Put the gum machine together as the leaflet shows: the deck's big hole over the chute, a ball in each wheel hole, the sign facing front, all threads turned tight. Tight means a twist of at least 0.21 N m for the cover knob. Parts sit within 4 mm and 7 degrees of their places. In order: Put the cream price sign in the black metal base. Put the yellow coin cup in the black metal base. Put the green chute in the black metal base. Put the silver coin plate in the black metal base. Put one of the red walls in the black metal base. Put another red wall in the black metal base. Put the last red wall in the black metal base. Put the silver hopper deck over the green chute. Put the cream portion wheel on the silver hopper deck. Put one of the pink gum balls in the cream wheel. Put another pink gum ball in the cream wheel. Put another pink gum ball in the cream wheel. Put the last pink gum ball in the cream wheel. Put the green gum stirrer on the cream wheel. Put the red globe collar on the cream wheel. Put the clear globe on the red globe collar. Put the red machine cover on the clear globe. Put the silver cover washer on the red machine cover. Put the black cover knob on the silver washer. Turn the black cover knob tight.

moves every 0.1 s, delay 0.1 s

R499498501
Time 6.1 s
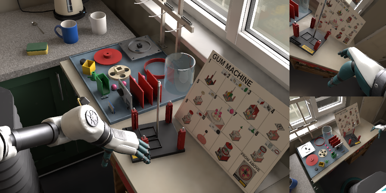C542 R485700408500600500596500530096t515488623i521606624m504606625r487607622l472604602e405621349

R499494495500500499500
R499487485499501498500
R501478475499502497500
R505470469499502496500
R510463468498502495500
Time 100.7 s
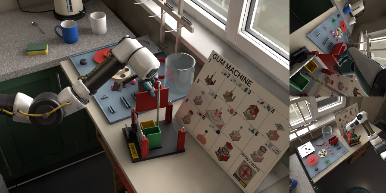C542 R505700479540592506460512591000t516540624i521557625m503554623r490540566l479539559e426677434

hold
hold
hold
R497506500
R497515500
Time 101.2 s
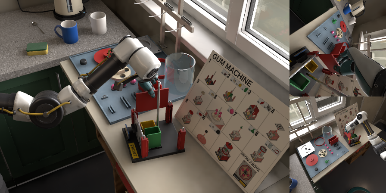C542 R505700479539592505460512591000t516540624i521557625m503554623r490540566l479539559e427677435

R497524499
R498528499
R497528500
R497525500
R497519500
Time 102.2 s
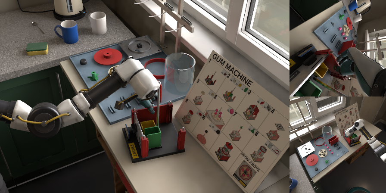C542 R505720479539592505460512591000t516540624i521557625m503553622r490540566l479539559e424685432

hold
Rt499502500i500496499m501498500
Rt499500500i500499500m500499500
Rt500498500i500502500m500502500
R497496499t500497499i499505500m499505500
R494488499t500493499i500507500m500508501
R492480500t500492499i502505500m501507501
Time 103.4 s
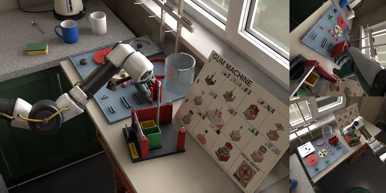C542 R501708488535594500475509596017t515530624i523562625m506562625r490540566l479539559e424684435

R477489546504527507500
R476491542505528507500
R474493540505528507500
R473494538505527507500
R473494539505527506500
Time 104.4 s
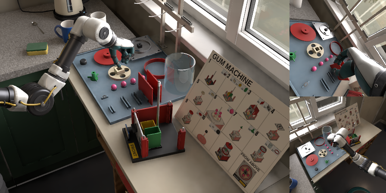C542 R474703532507600497568497573017t515530624i523562625m506563625r490540566l479539559e403698473

R475504537504522503500
R483508530504518502500
R491510522503513501500
R496508511502507500500
hold
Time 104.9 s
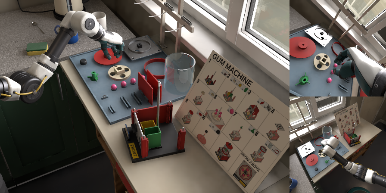C542 R466707546503600501586497552017t515530624i523562625m506563625r490540566l479539559e394697484

R498499500500500500500
hold
R498498500
B500498500
B499491500
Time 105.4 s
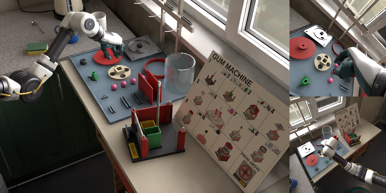C542 R466708547503600502586497551017t515530624i523562625m506563625r490540566l479539559e393697485

B497481501
B495472502
B494464502
B494458502
B494455503
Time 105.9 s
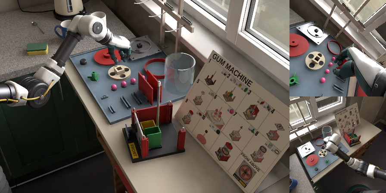C542 R478708537503600502586497552017t515530624i523562625m506563625r490540566l479539559e405698474

B493454503
B493455503
B494459502
B495464502
B495472501
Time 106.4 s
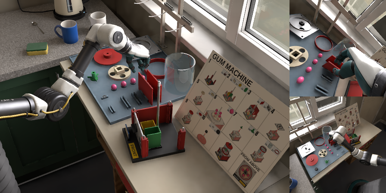C542 R494708524503600502585497552017t515530624i523562625m506563625r490540566l479539559e419697463

B497481501
B499491501
hold
hold
hold
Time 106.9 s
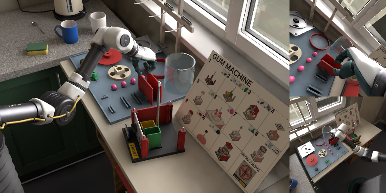C542 R498708521503600502585497553017t515530624i523562625m506563625r490540566l479539559e425697458

hold
hold
hold
hold
hold
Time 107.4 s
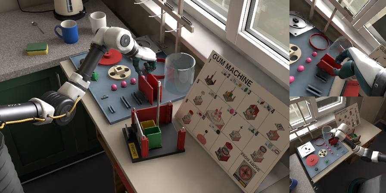C542 R498708520503600502585497553017t515530624i523562625m506563625r490540566l479539559e426697457

hold
hold
hold
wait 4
R501505498
R503512496
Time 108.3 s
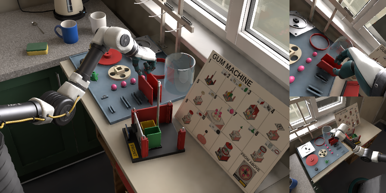C542 R498708521503600502585497553017t515530624i523562625m506563625r490540566l479539559e426697457

R503520496
R501522498
R499520500
R498515500
R498507500
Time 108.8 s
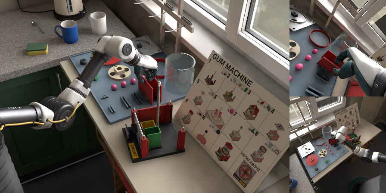C542 R500717520503600502585497553017t515530624i523562625m506563625r490540566l479539559e425701454

hold
hold
R498498499
hold
Rt501507500i498497500m498495499
hold
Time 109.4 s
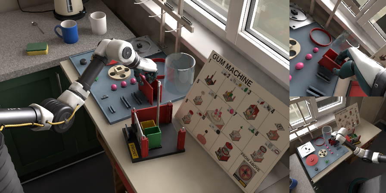C542 R499720520503600502585497553017t515531624i523562625m506563625r490540566l479539559e425703454

Rt501508500i499497500m499495499
Rt501508499i500496500m499495499
Ri500496500m500495499
Rt500505499i499495499m500495499
Rt500508498i499493498m500494498
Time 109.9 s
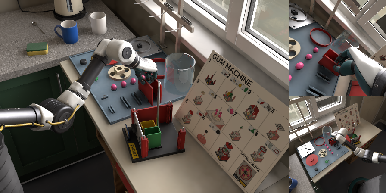C542 R499720520503600502585497553002t516539624i522557625m504556624r490540566l479539559e425703454

Rt500511496m500494497
Rt500512496m500493497
Rt500513495m500493496
Rt500514494
Rt500515494
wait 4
R500498500
hold
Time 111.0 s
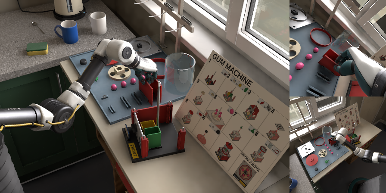C542 R499720520503600502585497553000t515540624i521556625m503554624r490540566l479539559e425702454

hold
hold
R499487499
R499476497500499500500
R503465490501497500500
